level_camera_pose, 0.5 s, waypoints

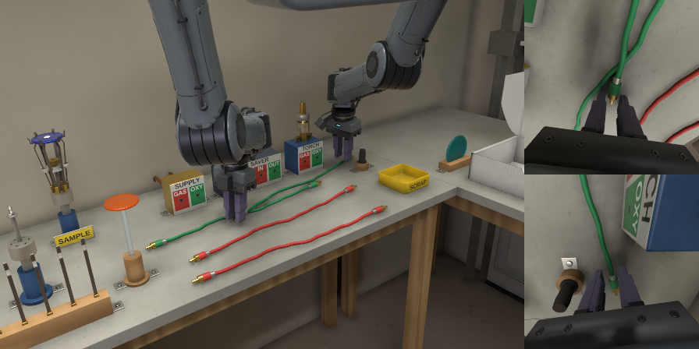R 219 537 1330, 3 99 12, -70 -7 71, 25. L -96 548 998, -5 99 -9, 81 -1 -59, 21. Base. Camera 1349, -2 41 91, 100 6 0
R555634582503599512430493571025 L476637500495599491581499441021 B500500500

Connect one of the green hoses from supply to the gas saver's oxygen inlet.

R555639583503599512430493571025 L483639509494599491581500441021
